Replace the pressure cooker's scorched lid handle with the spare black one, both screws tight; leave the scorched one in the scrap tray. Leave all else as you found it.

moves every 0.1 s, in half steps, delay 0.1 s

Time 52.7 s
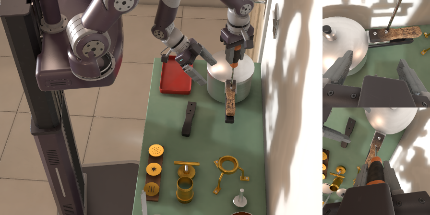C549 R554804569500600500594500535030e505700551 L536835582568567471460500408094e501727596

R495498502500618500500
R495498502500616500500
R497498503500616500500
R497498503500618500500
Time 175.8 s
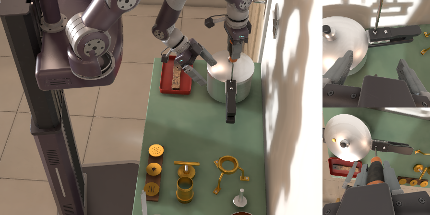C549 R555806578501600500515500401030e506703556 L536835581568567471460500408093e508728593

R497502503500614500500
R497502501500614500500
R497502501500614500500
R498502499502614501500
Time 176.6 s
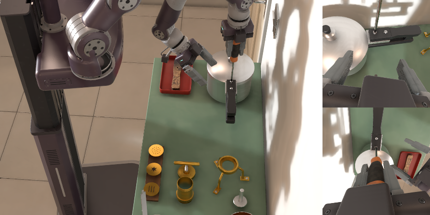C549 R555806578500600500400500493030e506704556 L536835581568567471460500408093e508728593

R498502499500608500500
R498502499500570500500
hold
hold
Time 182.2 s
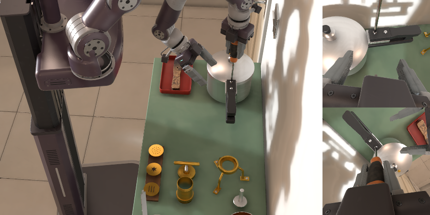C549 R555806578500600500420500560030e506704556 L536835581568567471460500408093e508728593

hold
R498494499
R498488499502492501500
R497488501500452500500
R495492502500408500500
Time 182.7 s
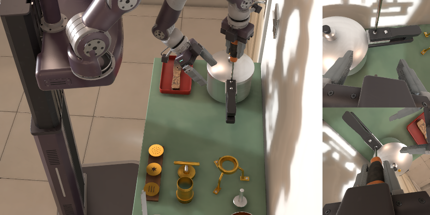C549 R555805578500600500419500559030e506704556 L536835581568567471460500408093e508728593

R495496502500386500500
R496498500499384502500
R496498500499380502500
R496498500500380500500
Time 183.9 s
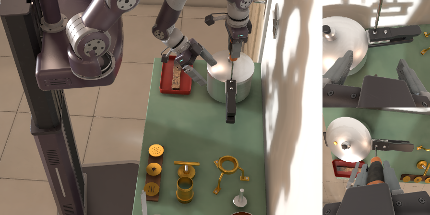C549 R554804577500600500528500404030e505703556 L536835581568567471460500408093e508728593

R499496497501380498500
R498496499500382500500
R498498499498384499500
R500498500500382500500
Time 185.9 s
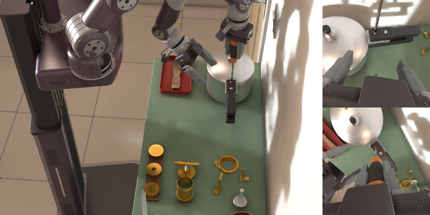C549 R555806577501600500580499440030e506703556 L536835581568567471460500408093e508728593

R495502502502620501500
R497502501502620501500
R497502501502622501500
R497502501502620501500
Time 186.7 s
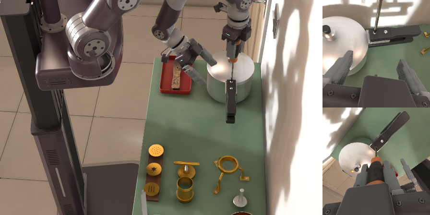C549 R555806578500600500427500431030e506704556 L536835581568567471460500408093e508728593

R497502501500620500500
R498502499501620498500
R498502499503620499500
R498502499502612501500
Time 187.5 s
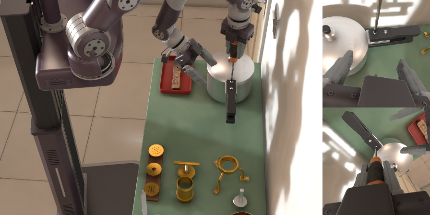C549 R555806578500600500420500560030e506704556 L536835581568567471460500408093e508728593

R496494500
R496488500500494500500
R497488501500452500500
R497492501500408500500
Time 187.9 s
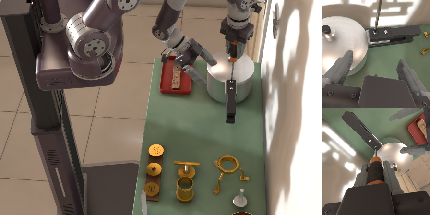C549 R555805578500600500419500559030e506704556 L536835581568567471460500408093e508728593

R496496500500386500500
R496498500499384502500
R496498500499382502500
R496498500500382500500
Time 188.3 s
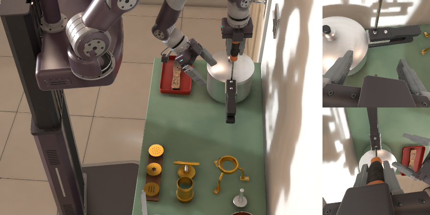C549 R555804578500600500401500488030e506703556 L536835581568567471460500408093e508728593

R496498500500382500500
R494498498500382500500
R494498498499382502500
R496498498499382502500
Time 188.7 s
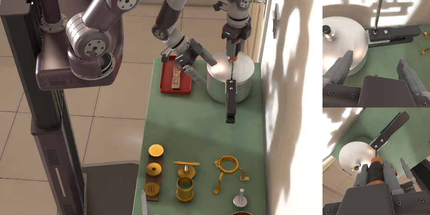C549 R555805578501600500445500416030e505703556 L536835581568567471460500408093e508728593

R496498498500382500500
R497498497500382500500
R497498497500384500500
R498498499500380500500
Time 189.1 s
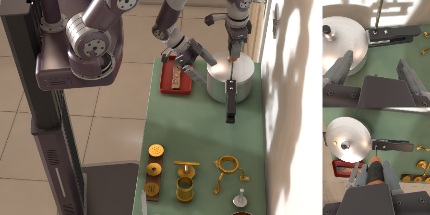C549 R554805577500600500528500404030e505703556 L536835581568567471460500408093e508728593

R498496499500380500500
R498496499498382499500
R500498500500382500500
R500498500500382500500
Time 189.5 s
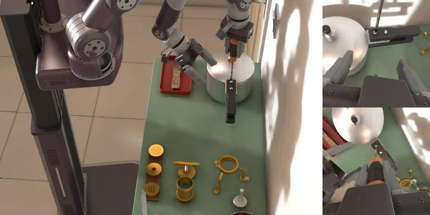C549 R555804577500600500592500460030e505703556 L536835581568567471460500408093e508728593

R501498498500382500500
R500498500500382500500
R499498502500382500500
R499498502501390498500
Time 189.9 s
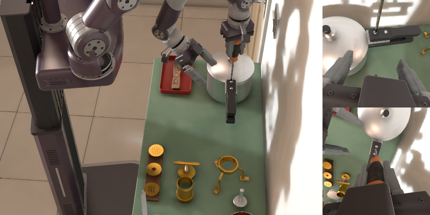C549 R555805577500600500590500544030e506703556 L536835581568567471460500408093e508728593

R497504501501430498500
R498510499500482500500
R496510498500544500500
R496504498500592500500
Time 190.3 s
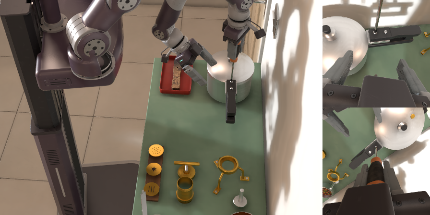C549 R555806577500600500557500582030e506704556 L536835581568567471460500408093e508728593

R494502499500614500500
R494502499500620500500
R494502499499620502500
R496502500499620502500
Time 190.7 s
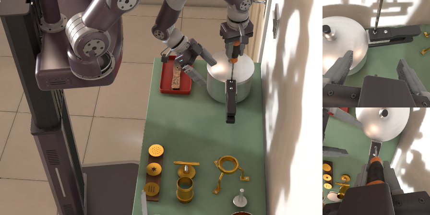C549 R555806577501600500598499522030e506704556 L536835581568567471460500408093e508728593

R494502499499620502500
R494502499502620501500
R494502499502622501500
R495502502502622501500
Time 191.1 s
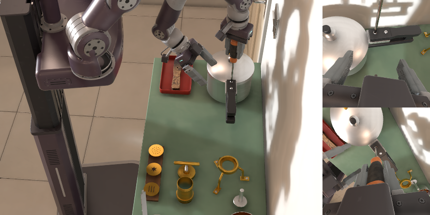C549 R555806577501600500580499440030e506704556 L536835581568567471460500408093e508728593

R495502502499618502500
R495502502501618503500
R496502500502620501500
R496502500502622501500
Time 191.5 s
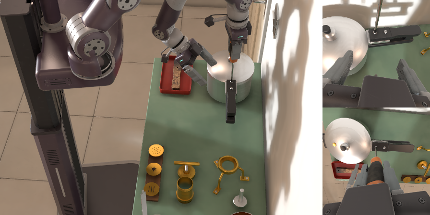C549 R555806578501600499506499400030e506704556 L536835581568567471460500408093e508728593

R497502501502622501500
R497502501502622501500
R497502501502620501500
R497502501502620501500
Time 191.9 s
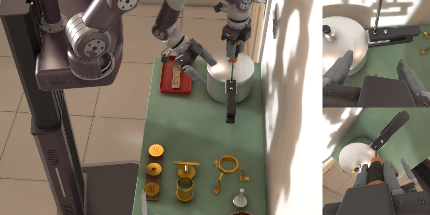C549 R555806578501600500427500432030e506704556 L536835581568567471460500408093e508728593

R497502501502622501500
R497502501500622500500
R498502499500620500500
R498502499502612501500
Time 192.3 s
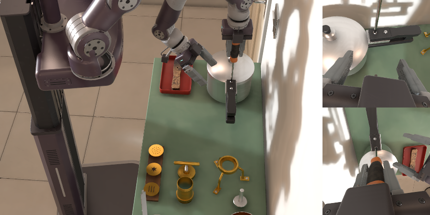C549 R555806578500600500401500512030e506704557 L536835581568567471460500408093e508728593

R498502499502572501500
R497502501500528500500
hold
hold
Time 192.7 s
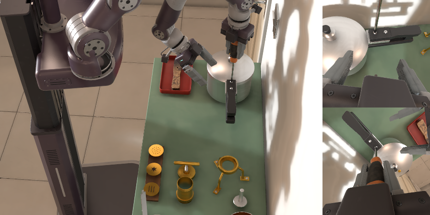C549 R555806578500600500420500560030e506704556 L536835581568567471460500408093e508728593

R496494498
R496488498502494501500
R496486500500452500500
R497492503500408500500
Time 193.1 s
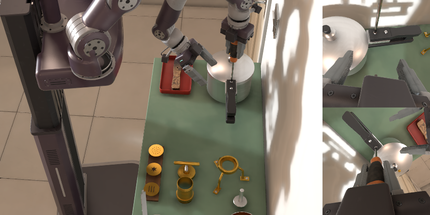C549 R555805578500600500419500559030e506704556 L536835581568567471460500408093e508728593

R495496502500386500500
R496498500500384500500
R496498500500382500500
R496498498499382502500
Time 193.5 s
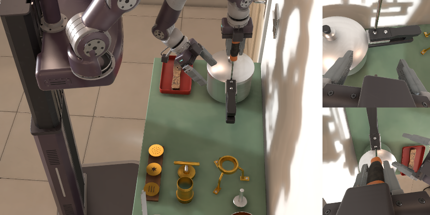C549 R555804578500600500401500488030e505703556 L536835581568567471460500408093e508728593

R496498498499382502500
R496498498500382500500
R496498498500380500500
R496498498500380500500
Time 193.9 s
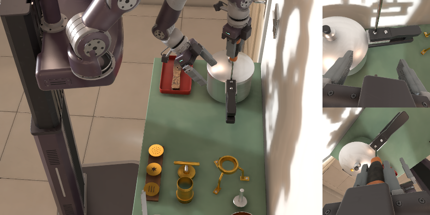C549 R555805578500600500445500417030e505703556 L536835581568567471460500408093e508728593

R496498498500380500500
R496498498500382500500
R496498498500382500500
R498498499500382500500
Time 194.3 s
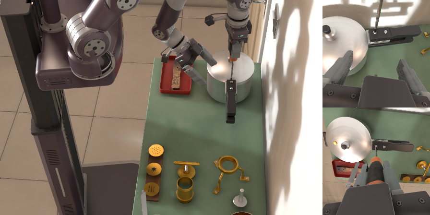C549 R555805577500600500528500404030e505703556 L536835581568567471460500408093e508728593

R499498497498382499500
R499498497498380499500
R498498499500382500500
R500498500500384500500
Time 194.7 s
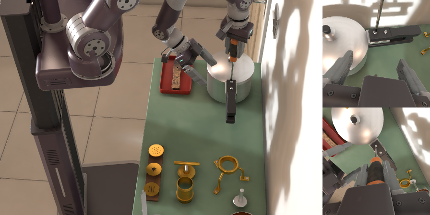C549 R555805577500600500592500460030e505703556 L536835581568567471460500408093e508728593

R500498500500384500500
R499496502500382500500
R499496502500382500500
R499498502500390500500
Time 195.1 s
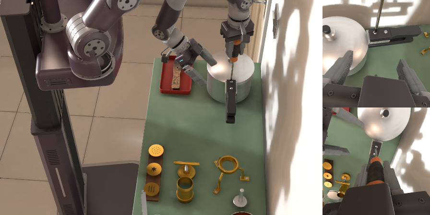C549 R555805577500600500590500544030e506703556 L536835581568567471460500408093e508728593

R498506499501430498500
R498512499501482498500
R498508499500544500500
R496502500500590500500
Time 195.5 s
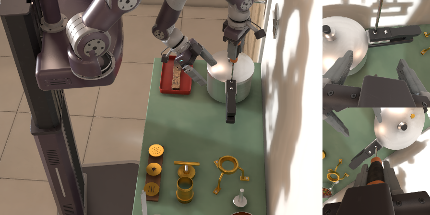C549 R555806577500600500557500582030e506704556 L536835581568567471460500408093e508728593

R494502499500614500500
R494502499500618500500
R496502500500622500500
R496502500499622502500
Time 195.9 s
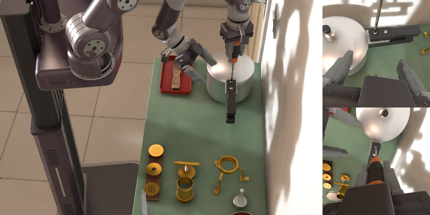C549 R555806577501600500597499523030e506704556 L536835581568567471460500408093e508728593

R496502500502620501500
R494502499502620501500
R496502500502620501500
R496502500502620501500
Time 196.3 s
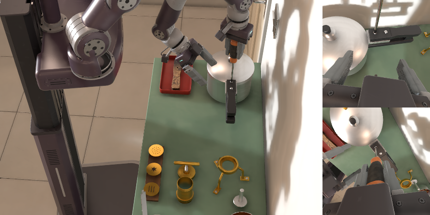C549 R555806577501600500580499440030e506704556 L536835581568567471460500408093e508728593

R495502502500618500500
R495502502500620500500
R497502501502622501500
R497502501502622501500
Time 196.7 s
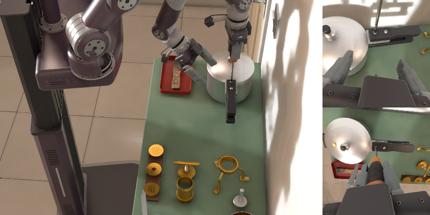C549 R555806578501600499506499400030e506704557 L536835581568567471460500408093e508728593

R497502501502620501500
R497502501502620501500
R497502501502622501500
R497502501502622501500
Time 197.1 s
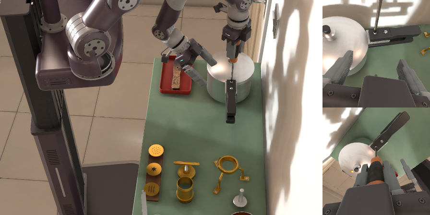C549 R555806578500600500428500431030e506704557 L536835581568567471460500408093e508728593

R497502501501620498500
R498500499501620498500
R498500499502620501500
R498500499502612501500
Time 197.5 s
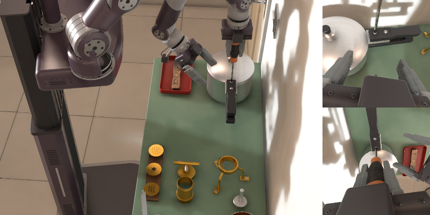C549 R555806578501600499401501512030e506704557 L536835581568567471460500408093e508728593

R498500499500570500500
hold
R496500500500504500500
hold
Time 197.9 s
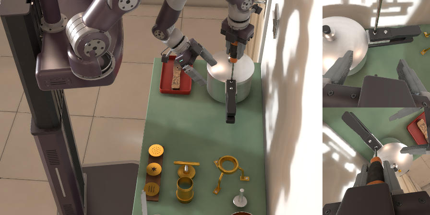C549 R555806578500600500421500561030e506704556 L536835581568567471460500408093e508728593

hold
R497494501
R497488501500492500500
R496486500500452500500
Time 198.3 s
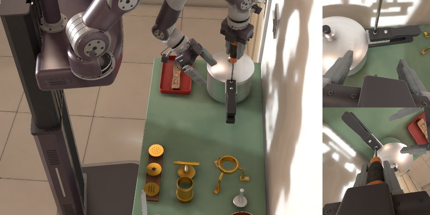C549 R555806578500600500421500561030e506704556 L536835581568567471460500408093e508728593

R496492500500408500500
R496496500500386500500
R497498501500380500500
R497498501499384502500
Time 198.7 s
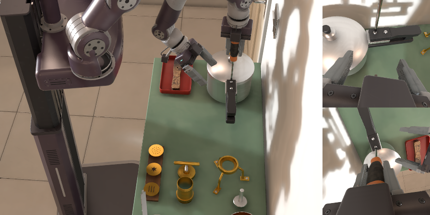C549 R555805578501600500400501509030e505703556 L536835581568567471460500408093e508728593

R496498500499382502500
R496498498500382500500
R496498498500382500500
R496498498500384500500
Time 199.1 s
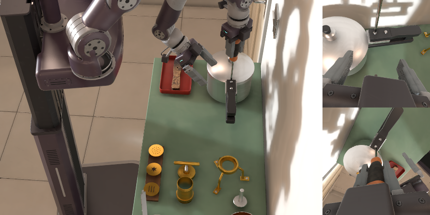C549 R555805578500600500429500430030e505703556 L536835581568567471460500408093e508728593

R496498498500382500500
R496498498500382500500
R496498498499382502500
R496498498499382502500
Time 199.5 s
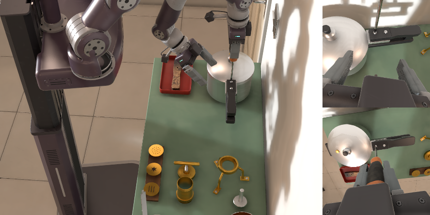C549 R555805577500600500507500400030e505703556 L536835581568567471460500408093e508728593

R498498499500380500500
R499498497501382498500
R499496497500382500500
R498496499498382499500
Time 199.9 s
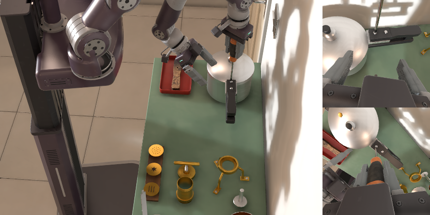C549 R555805577500600500581500441030e506703556 L536835581568567471460500408093e508728593

R500498500498384499500
R500498500500380500500
R500498500500380500500
R499498502500382500500
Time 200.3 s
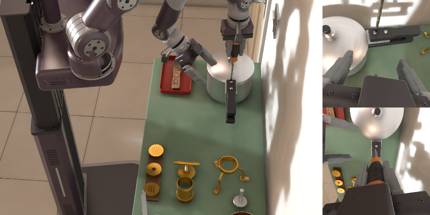C549 R555805577500600500597500524030e506703556 L536835581568567471460500408093e508728593

R499498502500388500500
R497504501500430500500
R498510499501482498500
R498510499501544498500
